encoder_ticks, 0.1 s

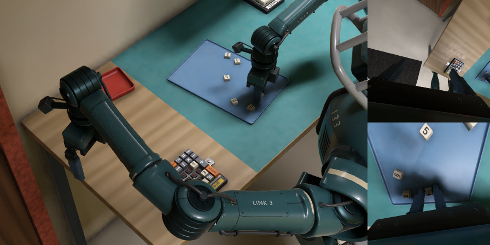R joints 100 52 -119 117 -94 68 62, 390 -217 16, 0 0 -100, 5 -100 0, 23. L joints 120 43 -103 64 -73 106 -159, 536 339 307, 0 0 -100, 0 -100 0, 110. Torso joints 386. Base. Camera 0 896 1340, 31 -54 -78, -88 -48 -2
3185,2635,690,3384,973,2821,2759,23,3411,2534,871,2778,1212,3252,243,110,386,0,0,2048

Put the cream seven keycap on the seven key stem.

3185,2635,690,3384,973,2821,2759,12,3411,2534,871,2778,1212,3252,243,110,386,0,0,2048
